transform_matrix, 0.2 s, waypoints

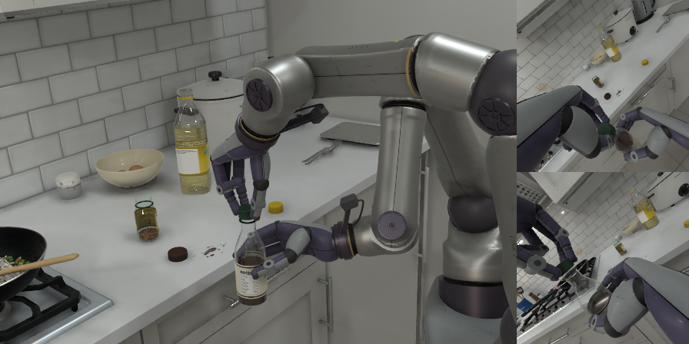R 447 63 1008, 77 58 -26, 60 -80 0, 43, tips 16 18 137, 25 76 138, 6 79 138, -14 78 134. L 442 66 1112, 0 0 -100, -69 72 0, 20, tips 17 -32 137, 24 -70 138, 5 -68 137, -11 -27 71. Camera 286 935 1505, 14 -92 -35, -99 -13 -7
right matrix: 0.209 0.598 0.774 0.447 0.159 -0.802 0.576 0.063 0.965 0.002 -0.262 1.008; gripper: 0.043; thumb: 0.016 0.018 0.137; index: 0.025 0.076 0.138; middle: 0.006 0.079 0.138; ring: -0.014 0.078 0.134
left matrix: -0.725 -0.689 0.005 0.442 -0.689 0.725 0.003 0.066 -0.006 -0.001 -1.000 1.112; gripper: 0.020; thumb: 0.017 -0.032 0.137; index: 0.024 -0.070 0.138; middle: 0.005 -0.068 0.137; ring: -0.011 -0.027 0.071

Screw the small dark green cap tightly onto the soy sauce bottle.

right matrix: 0.209 0.598 0.774 0.447 0.156 -0.802 0.577 0.063 0.965 0.000 -0.261 1.009; gripper: 0.028; thumb: 0.020 0.054 0.127; index: 0.024 0.059 0.132; middle: 0.005 0.068 0.135; ring: -0.014 0.073 0.133
left matrix: -0.924 -0.383 -0.007 0.442 -0.383 0.924 0.003 0.066 0.005 0.005 -1.000 1.112; gripper: 0.005; thumb: 0.019 -0.063 0.125; index: 0.023 -0.053 0.132; middle: 0.005 -0.052 0.129
